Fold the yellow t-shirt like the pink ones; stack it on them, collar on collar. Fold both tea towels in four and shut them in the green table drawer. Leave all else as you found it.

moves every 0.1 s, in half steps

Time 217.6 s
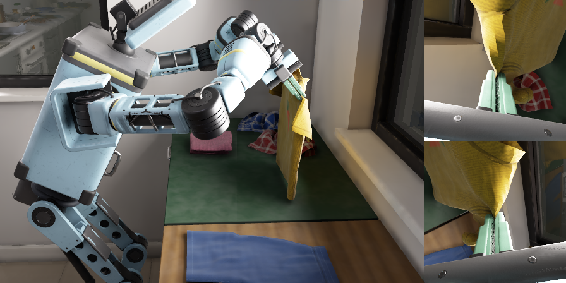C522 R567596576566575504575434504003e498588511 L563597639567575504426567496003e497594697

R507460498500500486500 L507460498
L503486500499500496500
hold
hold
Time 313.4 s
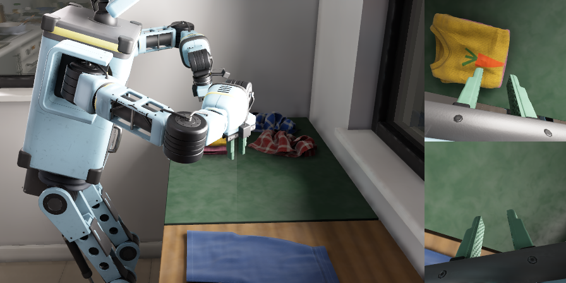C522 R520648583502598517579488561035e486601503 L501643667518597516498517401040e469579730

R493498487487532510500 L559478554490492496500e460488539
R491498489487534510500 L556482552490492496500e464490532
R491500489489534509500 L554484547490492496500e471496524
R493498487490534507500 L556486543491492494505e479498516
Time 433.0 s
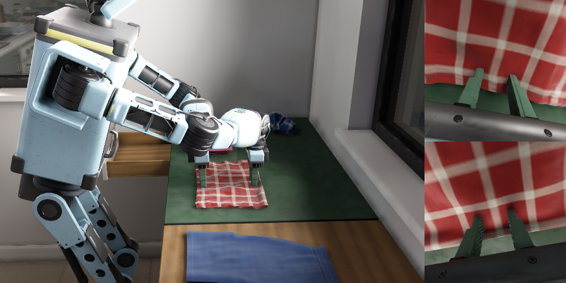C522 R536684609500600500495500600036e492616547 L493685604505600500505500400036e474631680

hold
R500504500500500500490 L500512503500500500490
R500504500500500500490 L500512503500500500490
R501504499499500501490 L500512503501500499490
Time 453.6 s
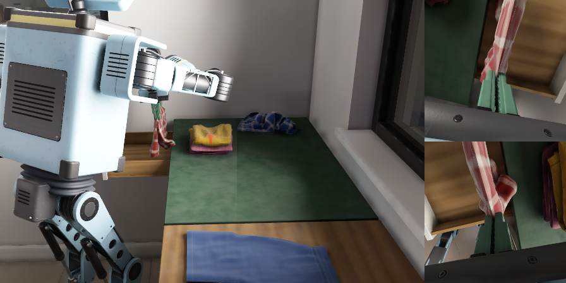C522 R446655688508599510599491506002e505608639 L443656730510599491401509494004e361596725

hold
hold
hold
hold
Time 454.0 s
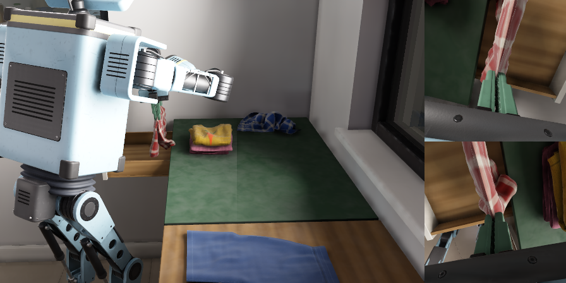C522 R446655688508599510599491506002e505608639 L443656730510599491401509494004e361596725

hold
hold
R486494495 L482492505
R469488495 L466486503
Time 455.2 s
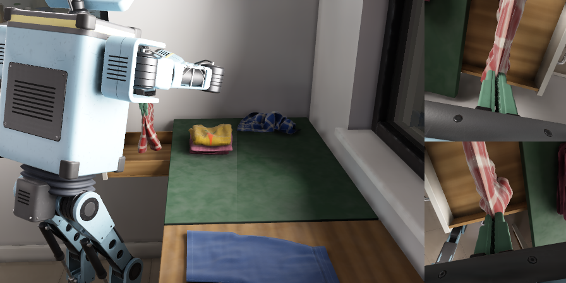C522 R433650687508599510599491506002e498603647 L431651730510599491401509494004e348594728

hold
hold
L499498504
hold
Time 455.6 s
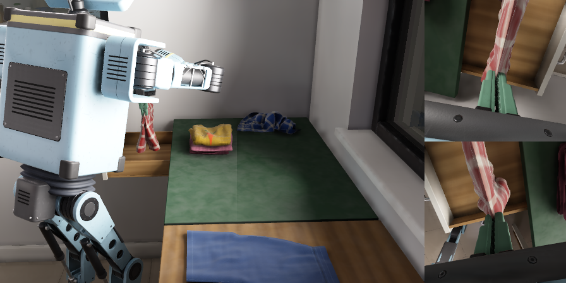C522 R433650687509599510599491506002e498603647 L431651730510599491401509494004e348593728

hold
hold
hold
hold
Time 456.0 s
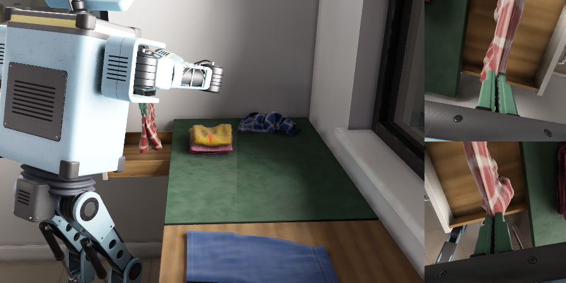C522 R433650687509599510599491506002e498603647 L431651730510599491401509494004e348593728

hold
hold
hold
hold
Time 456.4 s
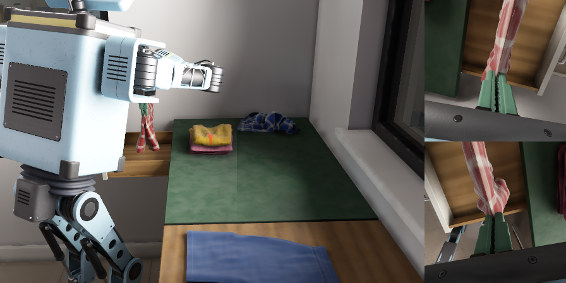C522 R433650687508599510599491506002e498603647 L431651730510599491401509494004e348593728

hold
hold
hold
hold
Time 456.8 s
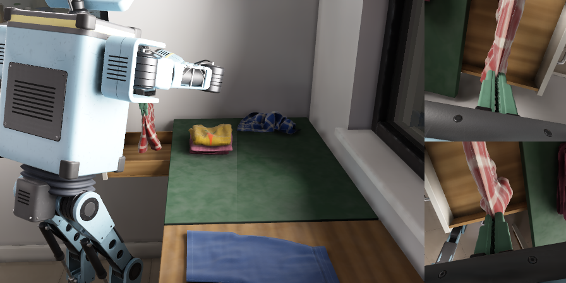C522 R433650687508599510599491506002e498603647 L431651730510599491401509494004e348593728

hold
hold
hold
hold
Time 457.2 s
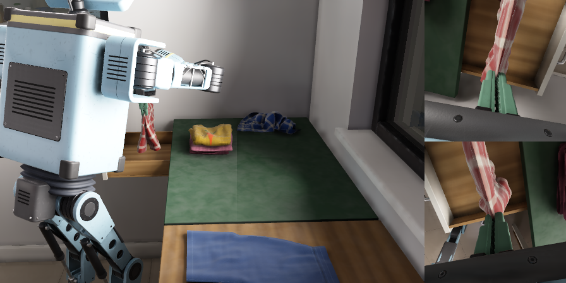C522 R433650687508599510599491506002e498603647 L431651730510599491401509494004e348593728

hold
hold
R503518500 L502516507
R507534501 L506532511
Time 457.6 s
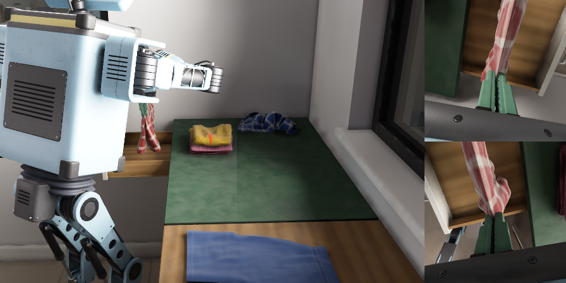C522 R434652687508599510599491506002e498603647 L431654730510599491401509494004e348594728

R511540503 L510540513
R516538504 L514536514
R518538501 L517534511
R525534500 L524532510
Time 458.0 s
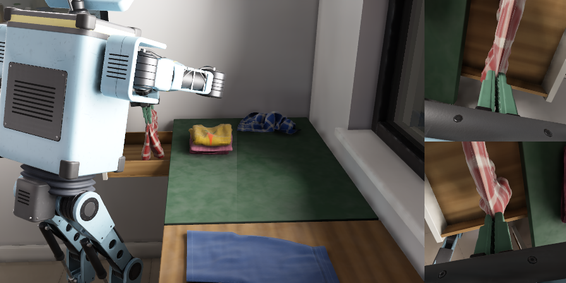C522 R437660689509599510599491506002e499607645 L434662732510599490401509494004e352598726

R530528498 L530524509
R537522497 L535518509e541500492
R541516498 L540512508
R541512498 L540510508
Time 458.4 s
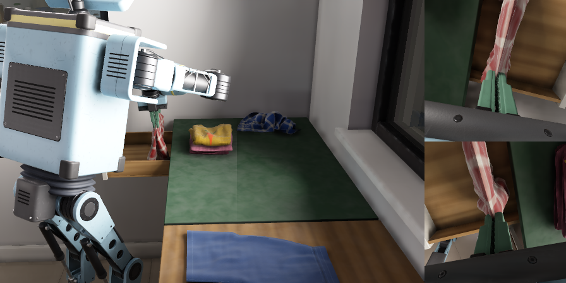C522 R445664690508599510599491506002e504609640 L442666732510599490401509494004e360600725

R537516497 L534514508
R528524497 L528520508
R515534496 L514530508
R501538496e499512496 L500536506
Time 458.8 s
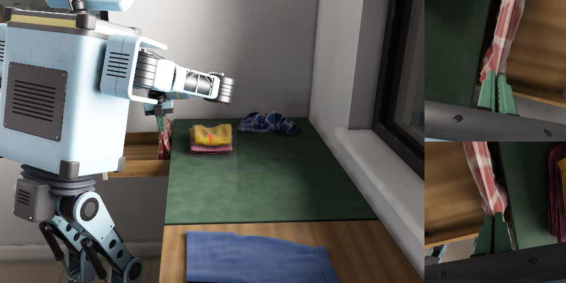C522 R450670690508599510599491506002e506610637 L447671732509599490401509494004e367602722

R484536493 L483532506
R473528493 L472526506
R465522493 L465518505
R460518492 L460516503
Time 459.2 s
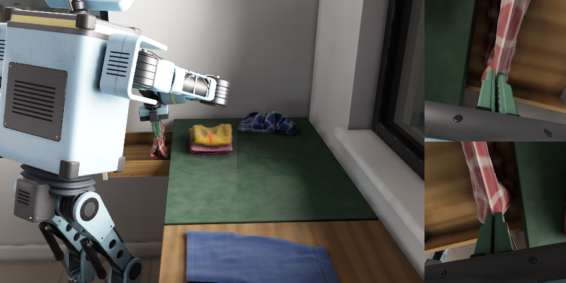C522 R444675690509599510599491506002e503613639 L441676732510599491401509494004e362605722

R462518491 L459514502
R463520492 L460516503503498500500
R463522492497500497500 L462518505
R463522492 L462520505503498497500
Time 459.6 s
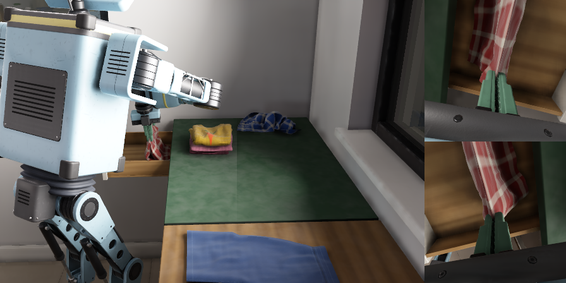C522 R435679689510599510599490506002e497617642 L433680731510599491401510494004e354607724

R465522493497498497500 L462520505
R466524492499498496500 L463520503503500497500
R465524491499500496500 L465520502503500497500e463502503
R466524492 L463522503503498497500e463502501
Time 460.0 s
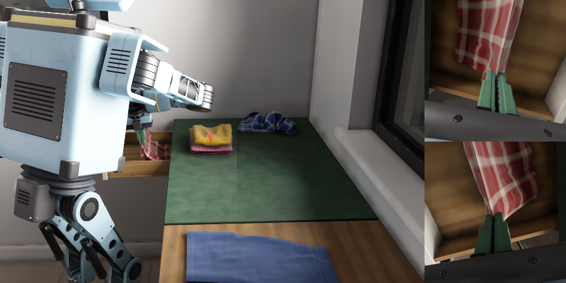C522 R428684689512599511599487506002e490620645 L425685731513599491401512494004e346609724

R467524493497500497500 L466520506501498496500e465504499
R466526492497498497500 L466522503
R466528492497498497500 L466526503503500497500
R466526492499500496500 L466524503
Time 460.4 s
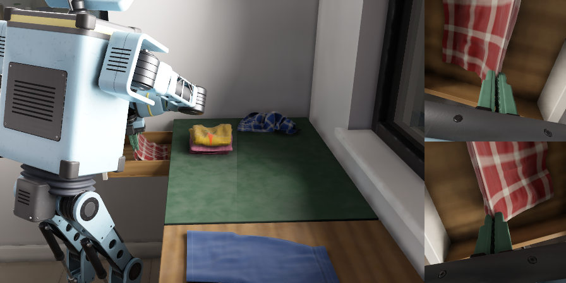C522 R421689688514598510599485506002e483623647 L418690731515598491401515494004e338611724

R469526492499500496500 L468524505503498497500
R469528492 L468524505
R469530492497498497500e466512509 L468526505503498497500
R469530492e465510508 L470526505
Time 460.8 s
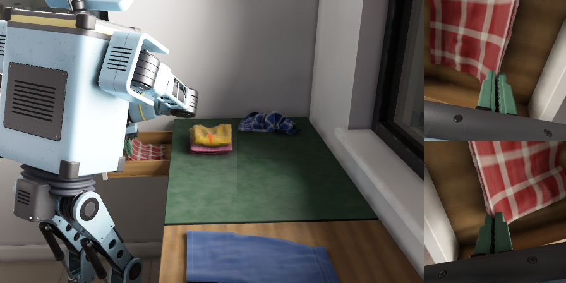C522 R415694688516598511598483506002e476626649 L412696730517598492402517494004e332613723

R472532492499500496500 L470528505503498497500
R473532493499500496500 L475526506503500494500
R474534492497500494500 L473532505501500496500
R476532493 L475528506501498496500
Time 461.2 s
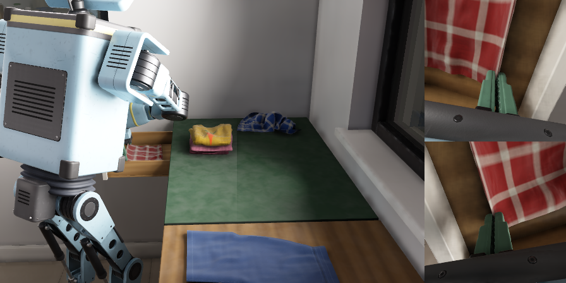C522 R409701687520597511598480505002e468629649 L406703730520598491402520494004e327615721

R484520493497498497500 L483518506503498497500
hold
hold
R501504493
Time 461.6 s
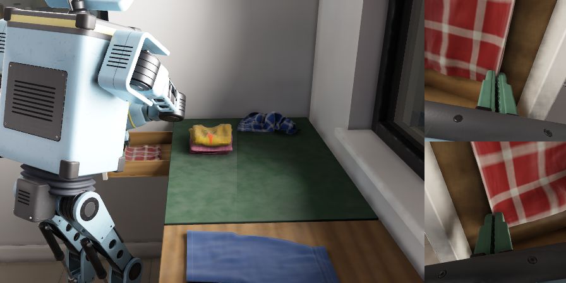C522 R408702687520597511598479506002e465630649 L405704730521597492402521494004e325616720

hold
R500502494497500500510 L500498506503498500510
R500502494497500500507 L499498507503498500505
R499502496497500500511 L499500504500500500506
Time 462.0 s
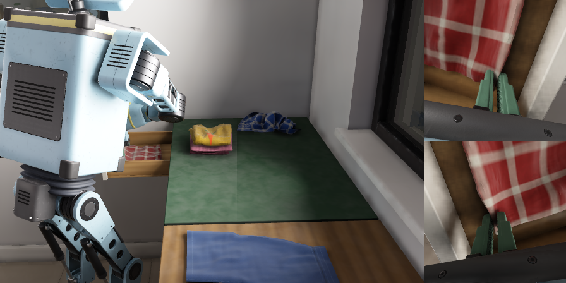C522 R407703687520597510598479506009e465630649 L404704731521597493402521494007e325616720

R499502499 L499502499500500500500
R497502500500500500508 L499502499500500500512
R497502500
R497498500 L497498500
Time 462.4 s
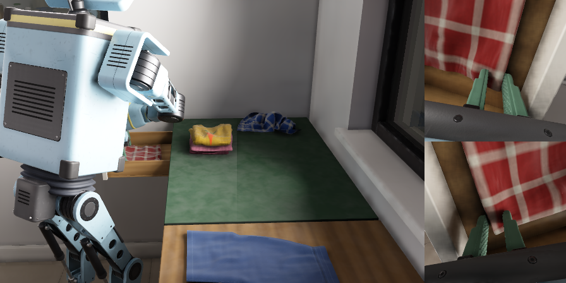C522 R407703687520597510598479506023e464631649 L404704731521597492402521494022e325616720

R494482500499500504500 L493482499500500506500
R492464500499500510503 L490464499500500508503
R494454500500500511500 L496454499500500508500
R500454500500500508500 L499454499499500510500
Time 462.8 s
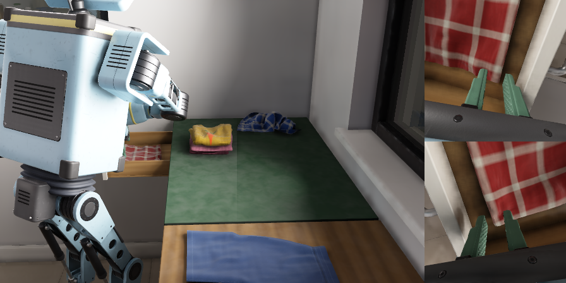C522 R406696686514599510599486506026e467629649 L403697730516598492401515494025e324613721

R504454501500500506500e523480508 L506454500499500507500
R509456503500500506500e526478508 L510456501499500507503
R511456503500500506500 L513456501499500507500e516476513
R517460500499500507504 L517458500500500506500e520476511
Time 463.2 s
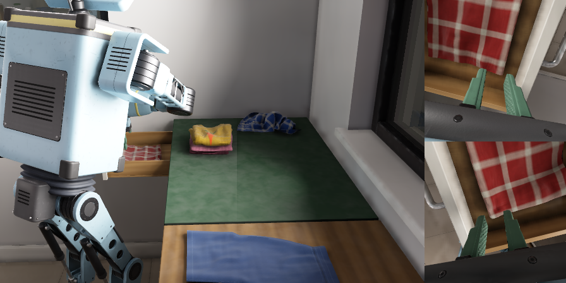C522 R408686687510599510599490506026e473625651 L405687731511599492401510494028e326608724

R521460501 L520460500500500506500
R524462501499500504500 L524462501500500506500
R525464502500500506500 L527466501500500506500
R527468501500500506500 L527468501499500504503
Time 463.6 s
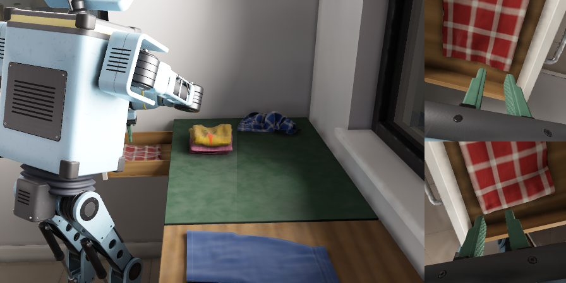C522 R413678687505599510600494506030e480622650 L410679731507599492400506494028e331605725

R518480501 L518480501
hold
hold
R499500501
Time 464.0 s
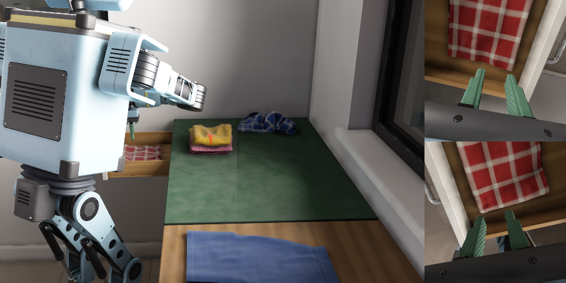C522 R414676687505599509600495506030e483621649 L412677731506599492400506494031e334604726

hold
hold
R531484497499494501503 L493484496500486503500
R561466492500490503504 L487468490500474503500
R576458490500488503500 L487458490499470501500
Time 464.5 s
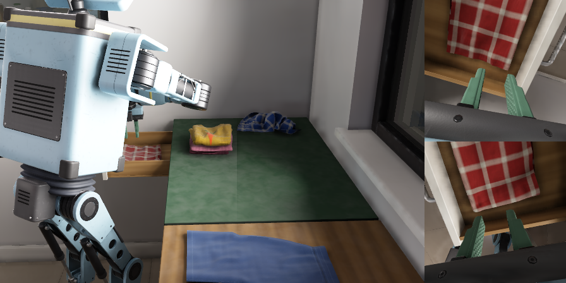C522 R421673686503600509599496510034e489618647 L410674730506600492401505484031e332602726

R575460489499488501500 L486462489497470503503
R573460490499488501500e566464469 L484462490497468503500
R572458492500488503503 L484462490499468501500
R573458490500490503500 L486462492500470503500
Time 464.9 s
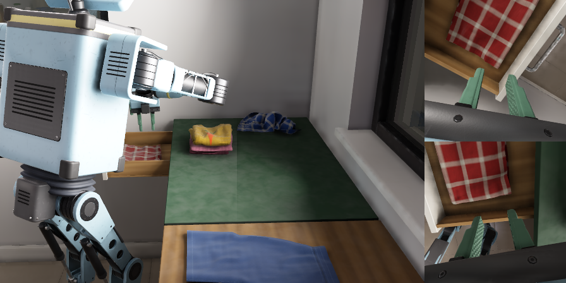C522 R437664684501600509598497519037e503611639 L407666728506600492408503462034e327599726

R573460490499490501500 L487460490500470503500
R573460490499488501500 L486462489497470503500e484478502
R573460490499488501504 L484462490497470503503
R573460490499488501500 L484462490499470501500
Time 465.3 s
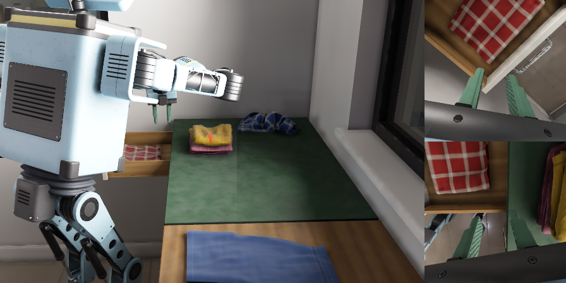C522 R453655682499600509596499527041e515605629 L404657726506600493419501442036e323595726

R568462491500490503500 L487466490499472501500
R542476494500494503500 L491478494499482501500
hold
R501502501499500499500
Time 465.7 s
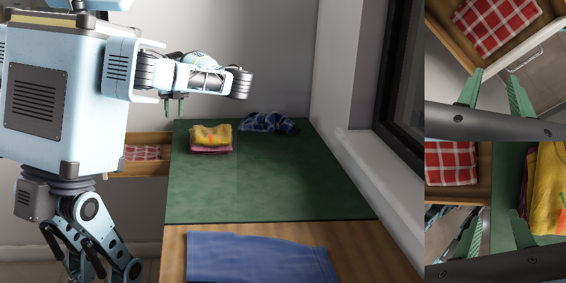C522 R463650681496600509595501532041e520601622 L402652725506600494428500431037e321593726

hold
R499500501
hold
R500500500
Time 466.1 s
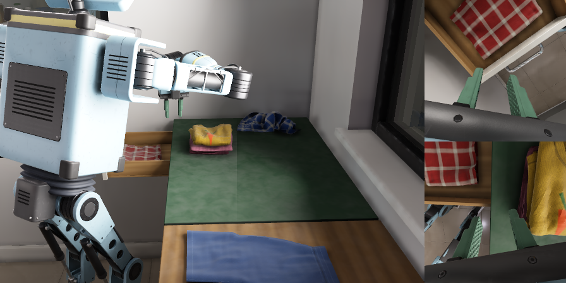C522 R462650681497600508595500532041e520601623 L402652725506600493427500431037e321593726

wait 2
B500500498
B501499491
B501498481
B502497471
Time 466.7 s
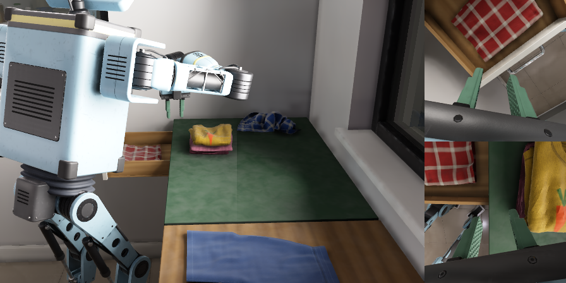C522 R465650679498600508596500529041e521601619 L406652725506600493426500433037e325593728

B502496463
B503495454
B503494446
B503493438
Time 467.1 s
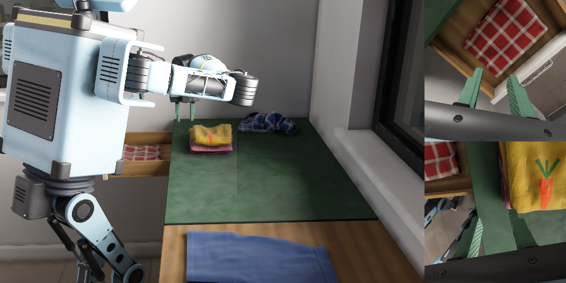C522 R476650668499600509599500516041e524601602 L424652721505600492417500444037e344593736

B503493433
B504492428
B504492424
B504491421
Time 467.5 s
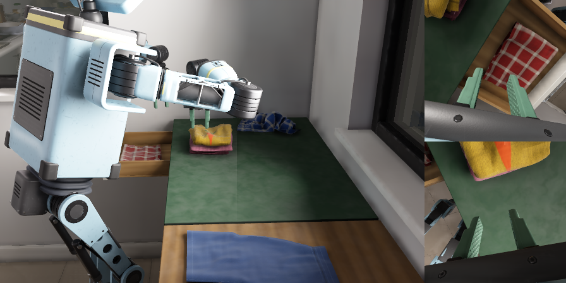C522 R491650648500600509600500495041e523601573 L451652711503600491407500463037e376593742

B504491419
B505491418
B504492420
B504492422
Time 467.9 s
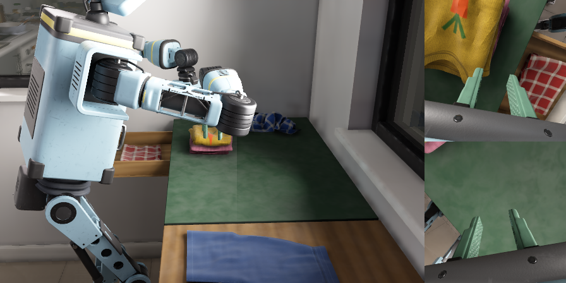C522 R503650622502600508596500470041e515601541 L479652692501600491401500486037e414593741

B504492425
B504492429
B504493434
B503494441
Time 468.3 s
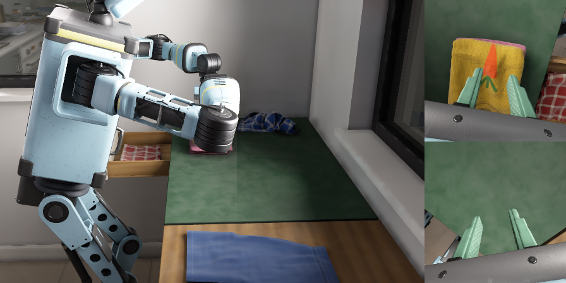C522 R507650597504600508587500451041e502601515 L499652671499600491400500508037e446593732

B503494448
B502495456
B502496465
B502497474
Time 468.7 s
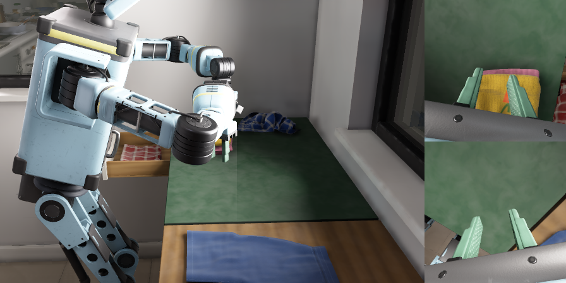C522 R507650581505600507579500439041e491601500 L509652655498600491402500522037e465593723

B501499484
hold
hold
hold
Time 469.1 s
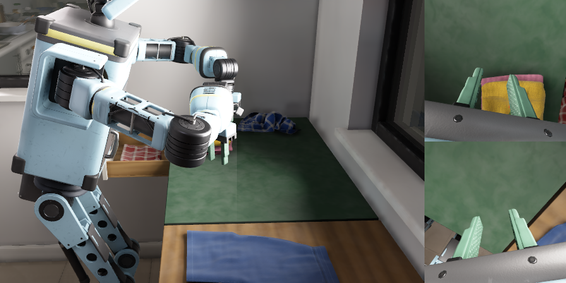C522 R506650578505600507578500437041e488601498 L511652652498600491403500524037e469593721

hold
hold
R501498487503498497500 L522500532500490500500
R501496476507494496500 L543500564501480499500
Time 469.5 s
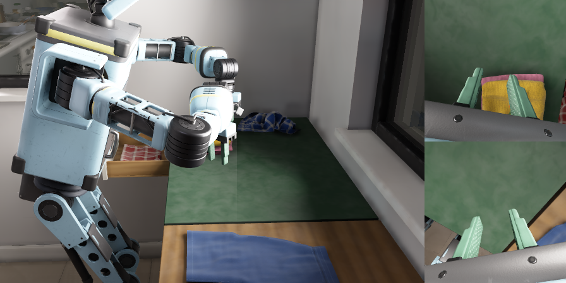C522 R507650577506600508578500437041e488601496 L513653654498600491402500522037e468593722

R501496470508494494500 L551498577503474500500
R502496472508494494503 L548498577503474500500
R502496472507494496500 L546498581503474500500
R501496473507492496500 L542500583501474499500
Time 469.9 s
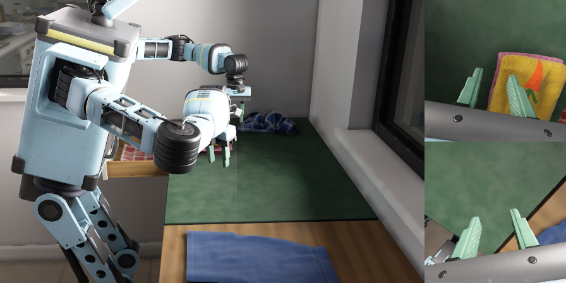C522 R507649570509599514581500441044e482600488 L523652671499600493400499502037e464592725

R500496477508492494500 L537500583501474499500
R500494480508494494500 L530500587503472500500e483490514
R500494483508494494500 L520500589503472500500e480488517
R500494486510494493503 L513502590503472500500e476492519
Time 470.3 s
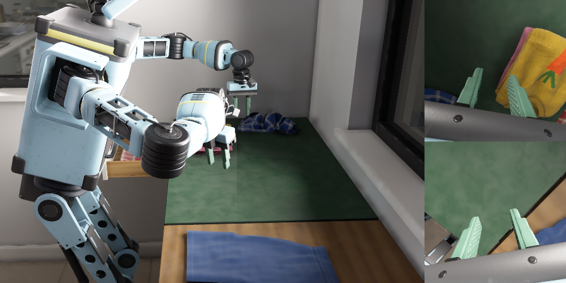C522 R507648566513597520584500446044e476600481 L530652690501600494402500482037e460591728

R497496489510494493500 L504510588503472500500
R498494490510496493500 L501516588503472500500
R497496492510496496500 L498528588504474501500
R496494493510496496500 L498534585504474501500
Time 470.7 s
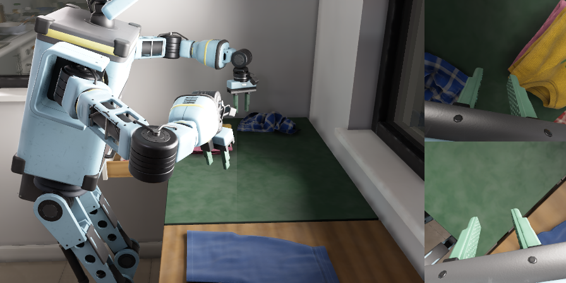C522 R506647564517595528586500449047e471599475 L530656709501600497407500462037e455591732

R494494494508498494500 L498540582504476501500
R493494496508498494504 L498542579503476500500
R494496497508498494500 L498546579503476500500
R493496499507496496500 L498542574503478500500e503508497
